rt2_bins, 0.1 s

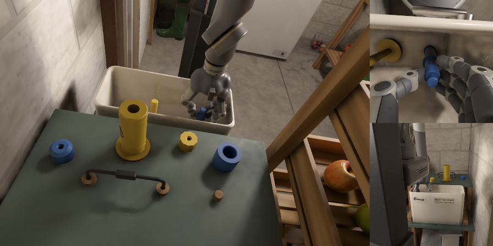R 454 114 844, -2 4 -100, -28 96 4, 25, tips 0 -24 175, 30 18 176, 0 25 178, -30 18 176. Camera 980 145 1392, -64 -9 -76, -34 92 17

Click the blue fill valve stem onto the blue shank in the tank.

0 128 128 128 128 128 128 217 128 123 130 128 128 128 128 135 130 128 128 128
